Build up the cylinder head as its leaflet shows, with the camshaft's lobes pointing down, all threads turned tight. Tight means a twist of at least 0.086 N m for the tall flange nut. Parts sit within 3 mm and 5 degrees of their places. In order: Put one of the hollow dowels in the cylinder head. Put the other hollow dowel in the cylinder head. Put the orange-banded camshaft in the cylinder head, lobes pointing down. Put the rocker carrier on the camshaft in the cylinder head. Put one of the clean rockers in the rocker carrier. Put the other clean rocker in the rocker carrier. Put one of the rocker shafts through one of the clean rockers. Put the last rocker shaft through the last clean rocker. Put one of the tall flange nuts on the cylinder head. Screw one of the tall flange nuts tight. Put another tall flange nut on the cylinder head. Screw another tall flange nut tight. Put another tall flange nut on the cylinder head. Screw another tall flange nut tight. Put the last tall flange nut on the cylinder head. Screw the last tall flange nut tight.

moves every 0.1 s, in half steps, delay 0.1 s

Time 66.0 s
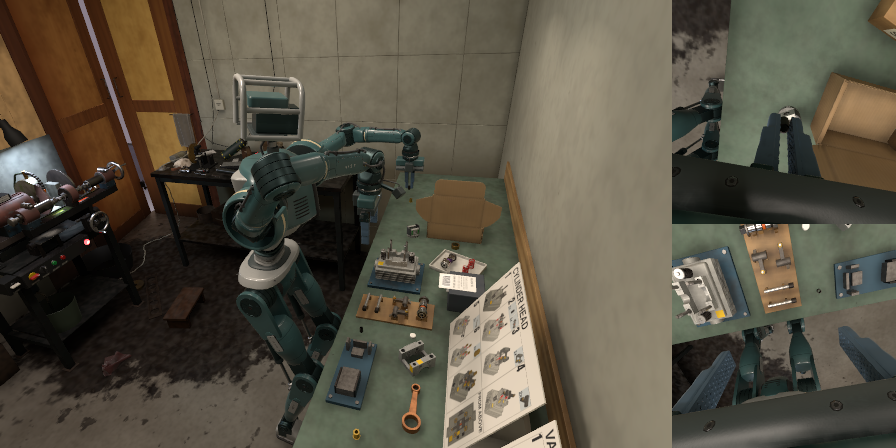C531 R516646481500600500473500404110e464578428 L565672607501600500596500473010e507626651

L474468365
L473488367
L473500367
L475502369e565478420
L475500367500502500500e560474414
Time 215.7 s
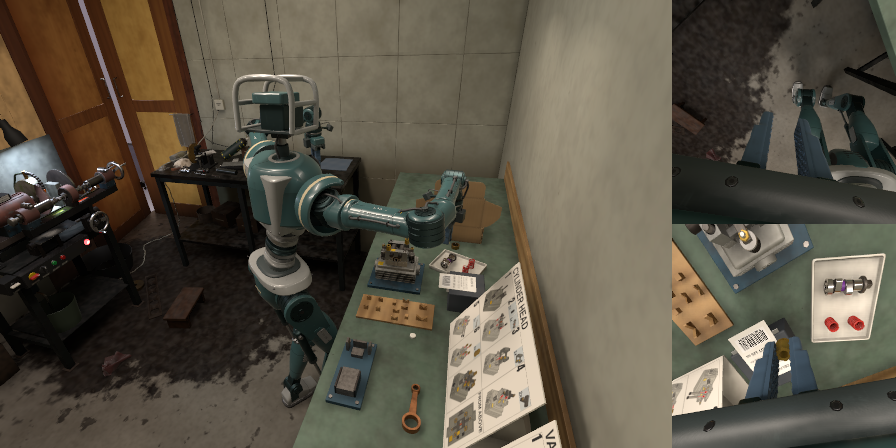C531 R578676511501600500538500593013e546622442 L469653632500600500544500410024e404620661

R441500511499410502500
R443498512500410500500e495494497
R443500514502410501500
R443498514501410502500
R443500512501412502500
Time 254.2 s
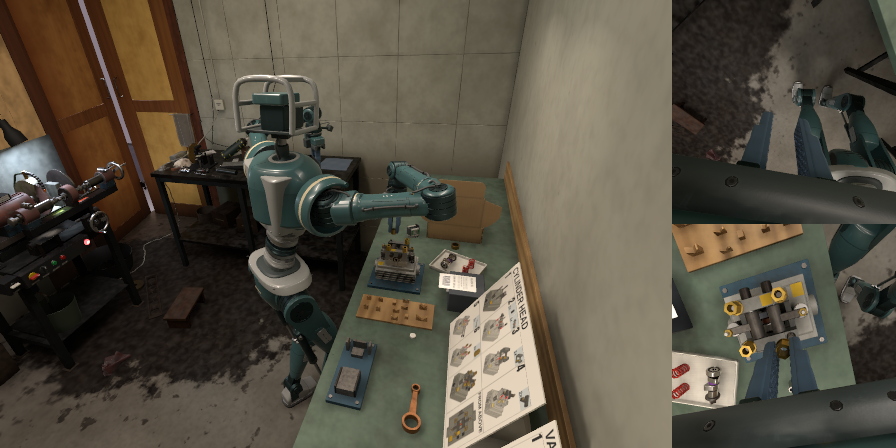C531 R539681533494598480404500529013e561620471 L469653632500600500544500410024e404621661

hold
hold
hold
hold
R500506500
R498512499499500498500
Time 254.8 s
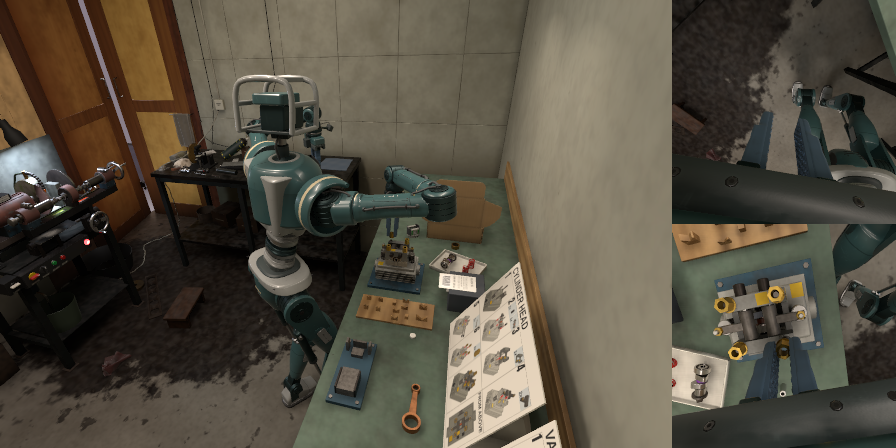C531 R539683533495598480404500526013e561621472 L469653632500600500544500410024e404621661

R496514499
R498512499
R500510500
R500508500
hold
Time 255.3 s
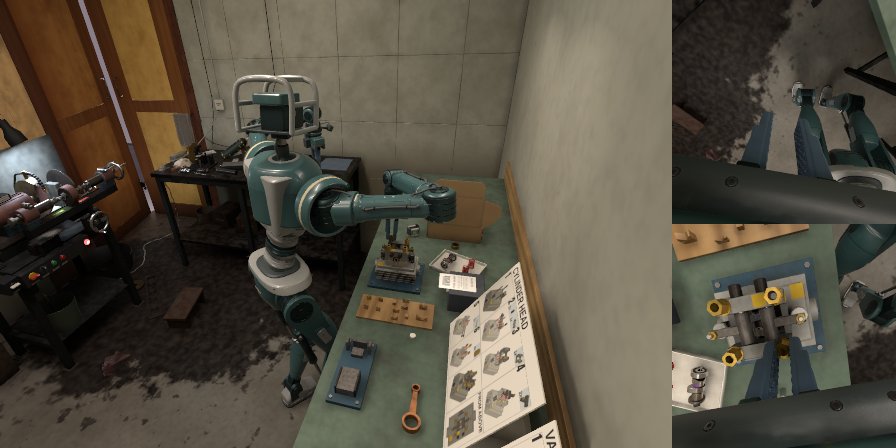C531 R538686533496598480404501526013e562622472 L469653632500600500544500410024e404621661

hold
R500504500502500501511
hold
R500504500500500500500
hold
hold
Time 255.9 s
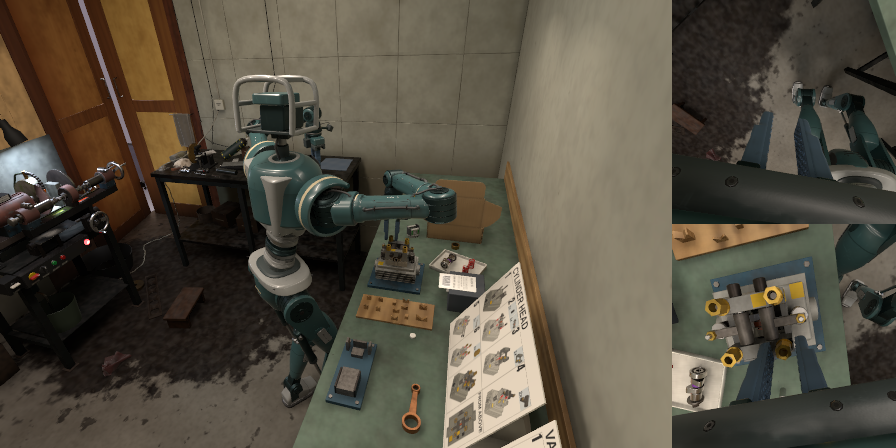C531 R538687533495598480403501526024e562623472 L469653632500600500544500410024e404621661

hold
R501498502507500498500
R501498502520498495500
R500498500527498493500
R499500498525498492500
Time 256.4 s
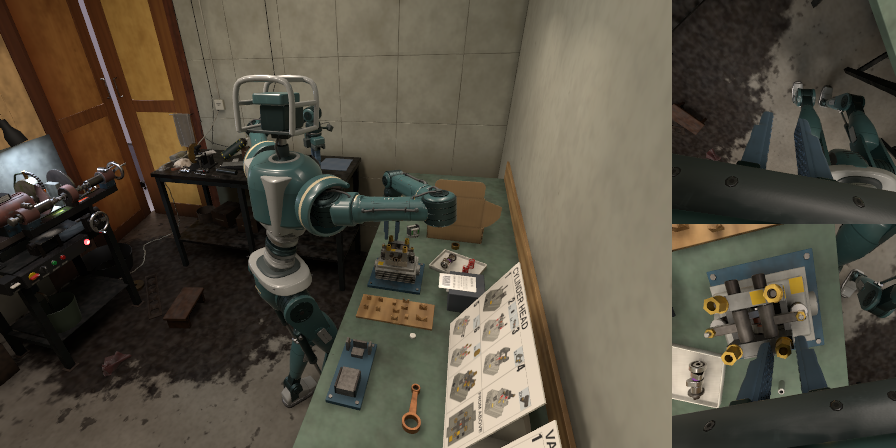C531 R538686533500600494403501525024e560624465 L469653632500600500544500410024e404621661

R500500500518500494500
hold
R499500502502500501500
R500500500
R500500500500500500476
hold
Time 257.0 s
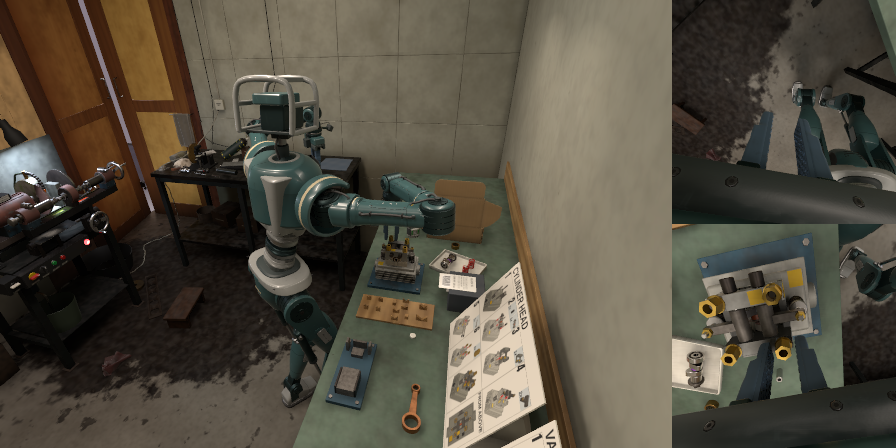C531 R538686533501600500403501525024e558625461 L469653632500600500545500410024e404621661

R500500500
hold
hold
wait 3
R500502500500550500500
R500502500500600500500e500494500
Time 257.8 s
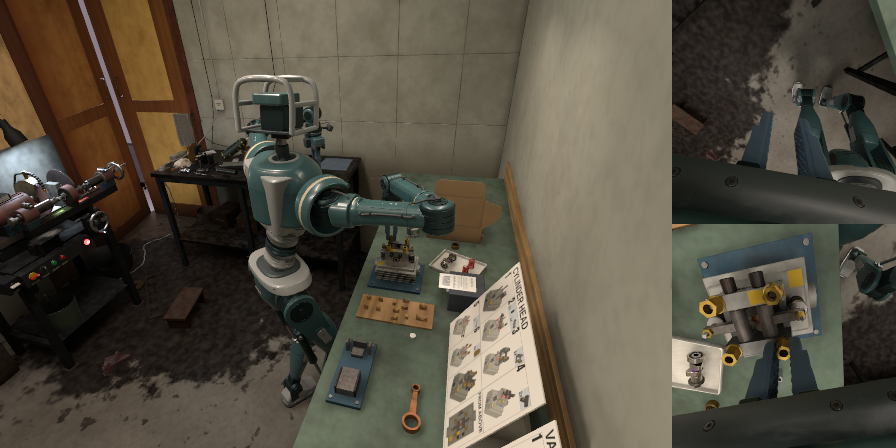C531 R539686533501600500405501531013e558625461 L469653632500600500544500410024e404621661

R500502500500616500500
R500502500500618500500
R500502500500616500500
R498502499500616500500e499498502
R498502501500618500500
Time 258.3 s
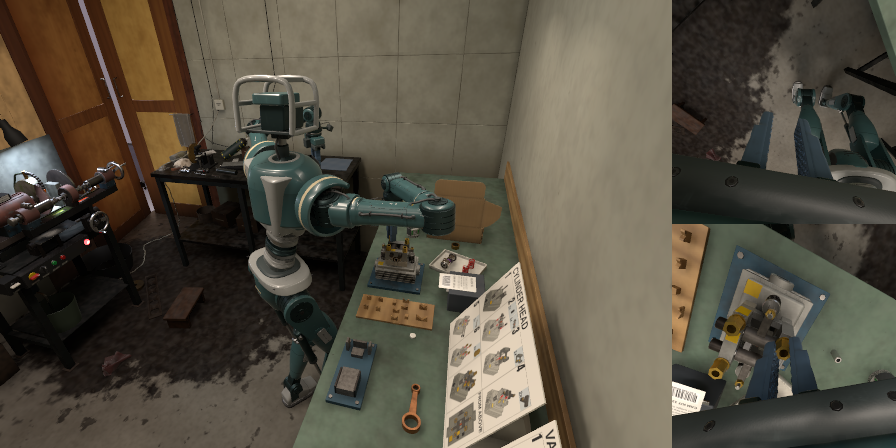C531 R539686533501600500484500599013e558624460 L469653632500600500544500410024e404620661

R498502501500618500500
R499502502499618498500e502498507
R499502502499618498500
R499502504500616500500
R499502504500616500500e501498502
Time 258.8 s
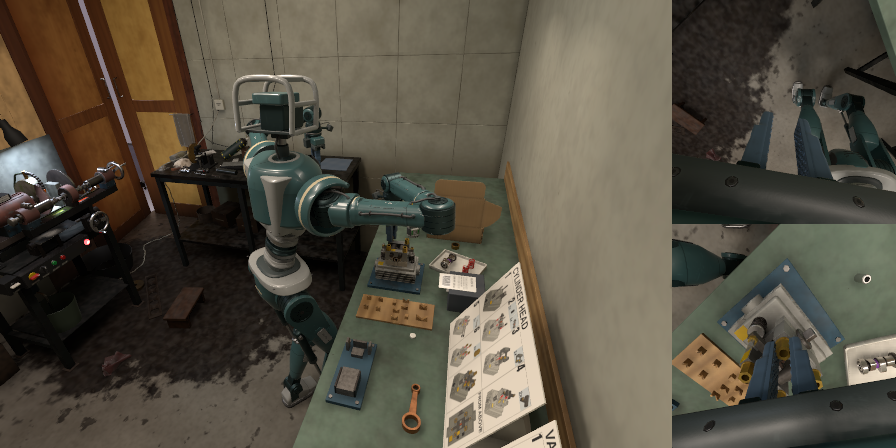C531 R539686532501600500582499557013e558624460 L469653632500600500544500410024e404620661

R499502504501618498500
R501502504501618498500
R501502504501618498500e501496502
R501502504501618498500
R501502504501618498500
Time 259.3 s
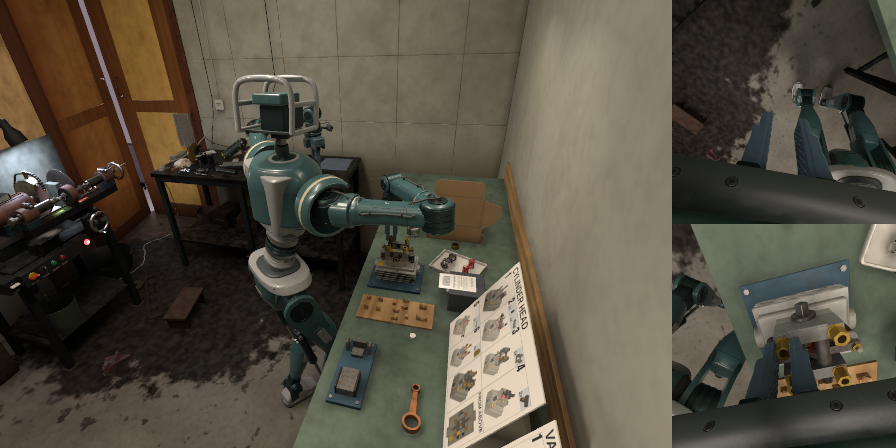C531 R538686532501600500587499450013e558624461 L469653632500600500545500410024e404620661

R503502505501618498500
R503502503501618498500e500496500
R503502503501616498500
R503502503501616498500
R503502503499618498500
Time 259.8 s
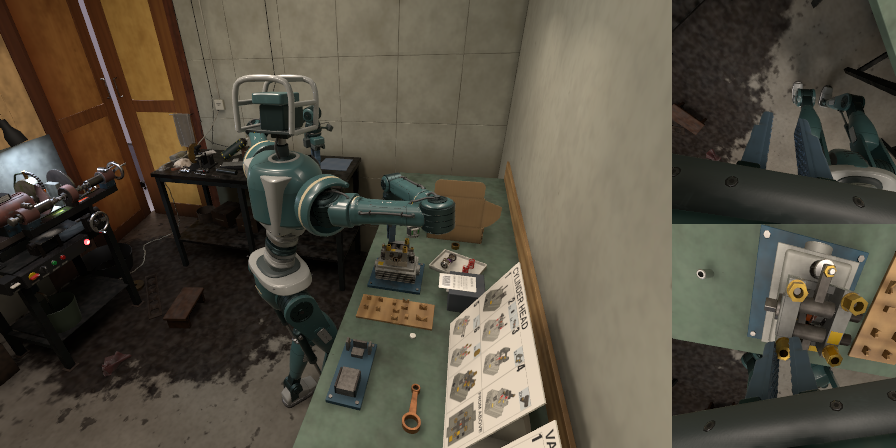C531 R538687533500600500493500400013e558624460 L469653632500600500544500410024e404620661

R504502501499618498500e501496504
R504502501499610498511
R504502501499568498500
hold
R500500500
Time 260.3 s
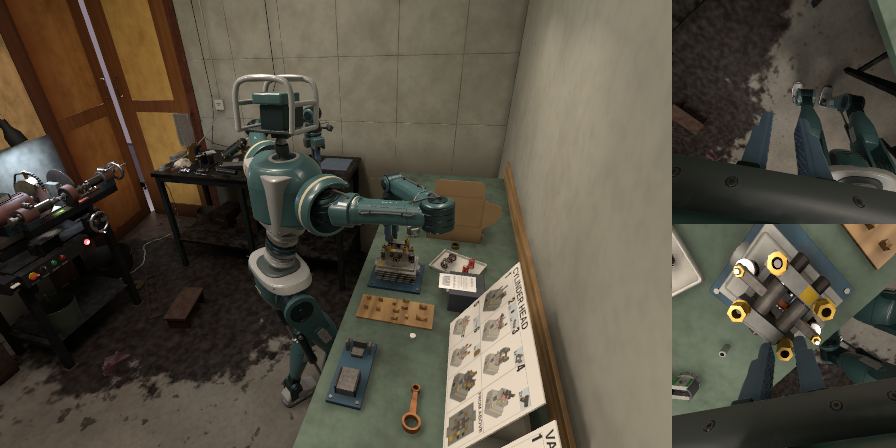C531 R539687533501600500420501441024e558624461 L469653632500600500544500410024e404620661

R498500499500492500500
R500498500500450500500
R500498500500406500500
R500500500500386500500e500496500
R500500500500384500500
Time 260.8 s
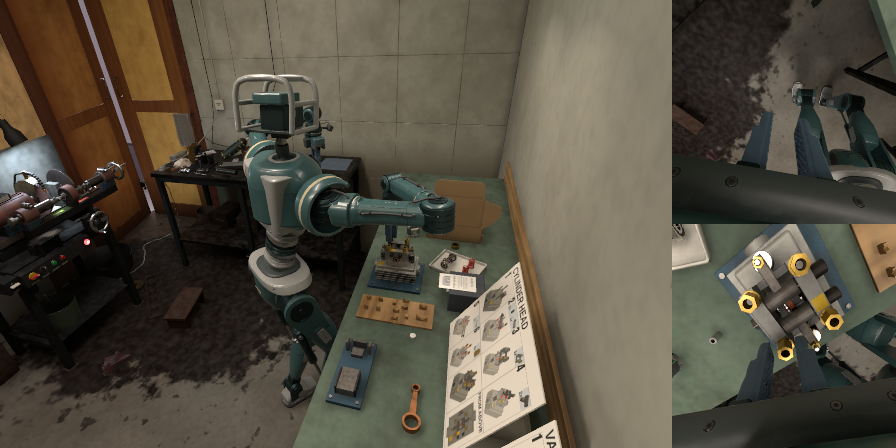C531 R538687533501600500457501410024e558624461 L469653632500600500544500410024e404620661

R500500500499384502500
R500500500499382502500
R500500500500382500500e499496502
R500500500500382500500
R500500500500382500500
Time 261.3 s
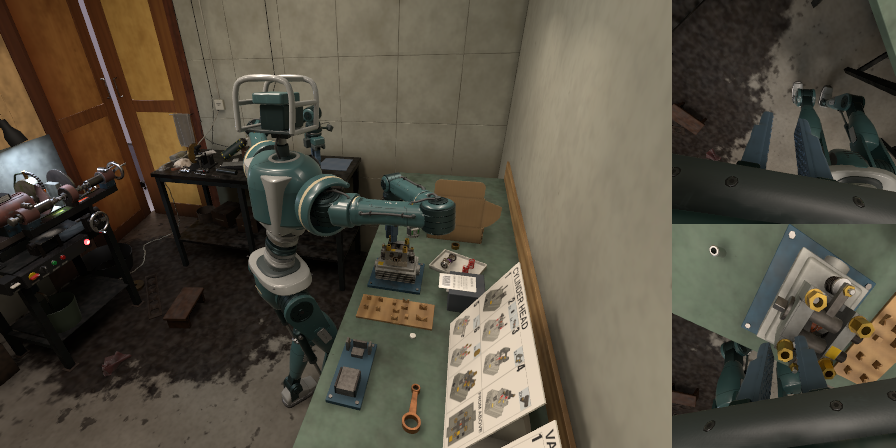C531 R538687533501600500571499429024e558624461 L469653632500600500544500410024e404621661

R500500500499382502500
R501500498499382502500e499498502
R500500500500384500500
R500500500500384500500
R500500500500382500500e499500502
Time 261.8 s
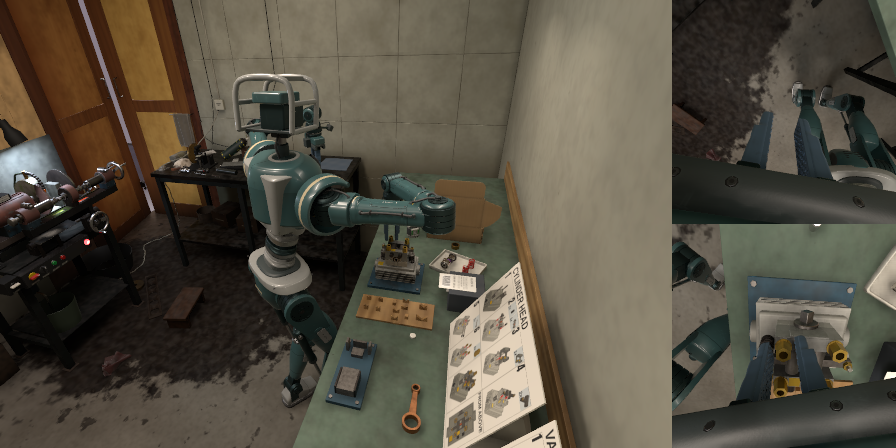C531 R538687533501600500597499522024e558624461 L469653632500600500544500410024e404620661

R500500500500382500500
R500500500500384500500
R500500500499384502500e500498500
R500500500499384502500
R500500500500382500500
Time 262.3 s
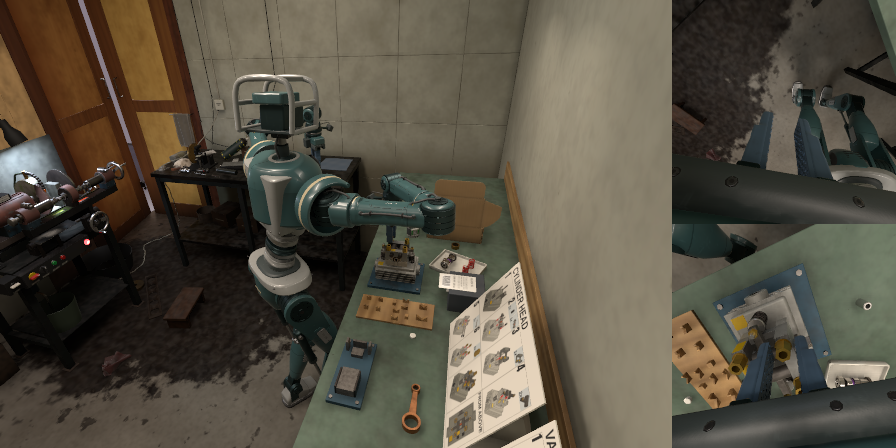C531 R539687533501600500522500598024e558624461 L469653632500600500544500410024e404620661

R500500500500382500500e500498500
R500500500500382500500
R500500500500382500500
R500500500499382502500e500500500
R500500500499392502476
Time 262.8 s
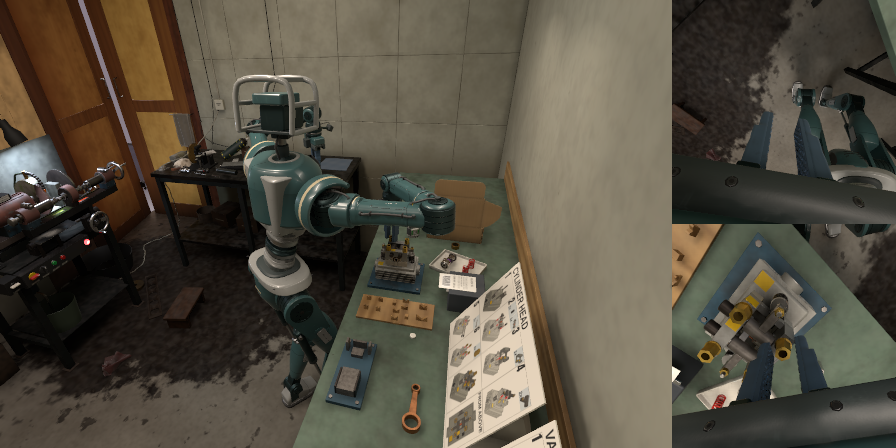C531 R538687533501600500422501562024e558624461 L469653632500600500544500410024e404620661

R500500500500432500500
hold
hold
hold
R500500500500500500500
hold
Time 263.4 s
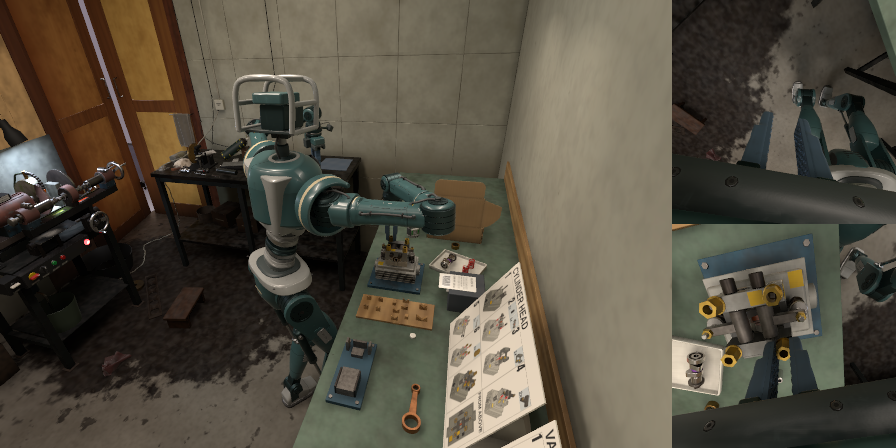C531 R538687533501600500403501525013e558625461 L469653632500600500544500410024e404620661

hold
R500500500500550500500
R500500500500600500500e499496502
R500500500501616498500
R500500500501616498500
R500500500501616498500e499500502
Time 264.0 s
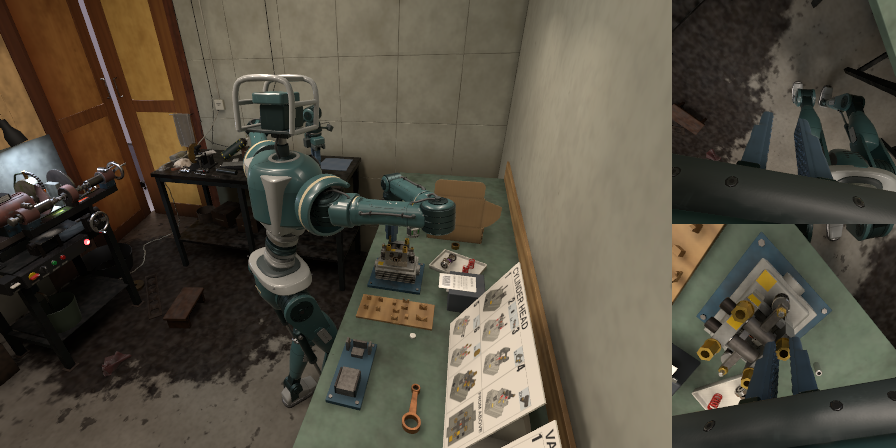C531 R539687533501600500452500588013e558625461 L469653632500600500544500410024e404620661

R499500502501618498500
R499500502501618498500e500494500
R499500502501616498500
R499500502498616499500
R499500502500618500500
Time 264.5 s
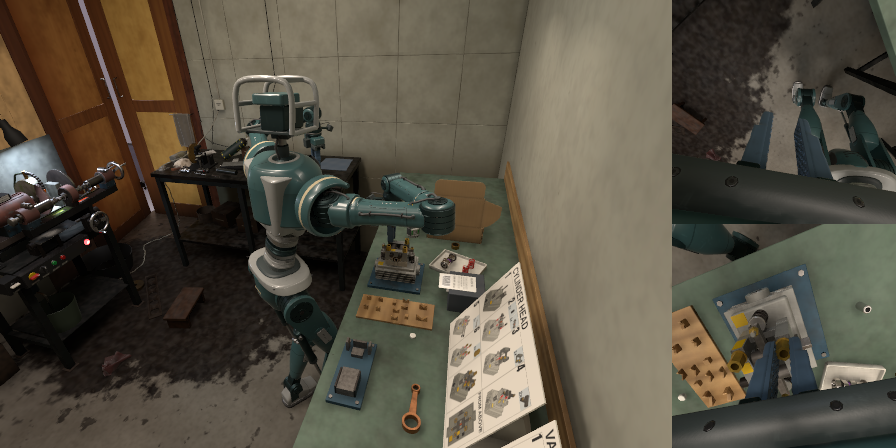C531 R539687532501600500559499581013e558624460 L469653632500600500544500410024e404621661

R499500502501618498500e501498504
R499500502500618500500
R501500502500618500500
R501500504501616498500e501496504
R501500504501618498500
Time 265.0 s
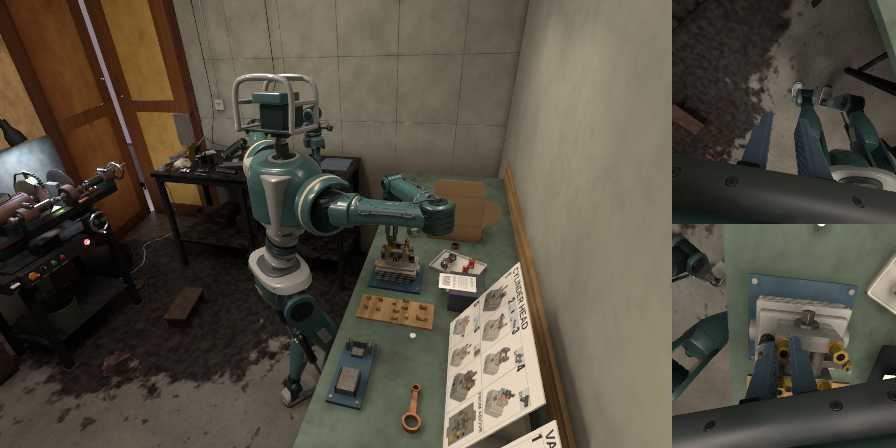C531 R538687532501600500596499471013e558624460 L469653632500600500544500410024e404620661

R501500502500618500500
R501500502501618498500e500496500
R501500502501618498500
R501500502501618498500
R503500503501618498500
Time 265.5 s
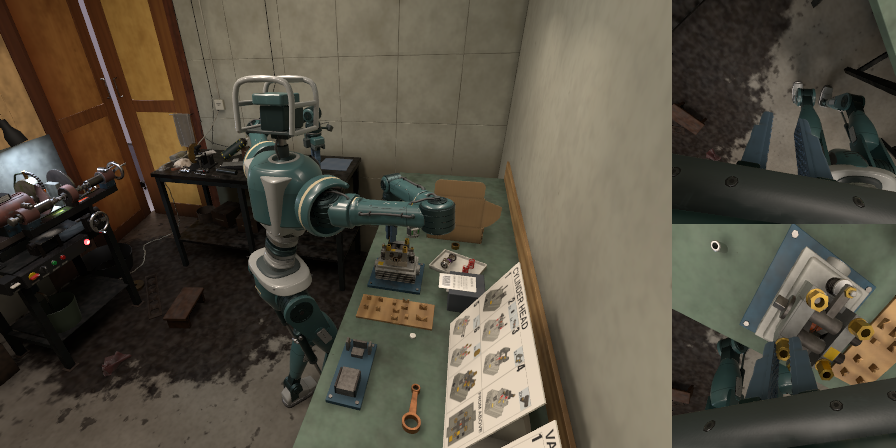C531 R538687533501600500526500403013e558624460 L469653632500600500545500410024e404621661

R503500503501616498500e501496504
R503500503499618498500
R502500501499618498500
R502500501501610498511e499498504
R502500501501568498500
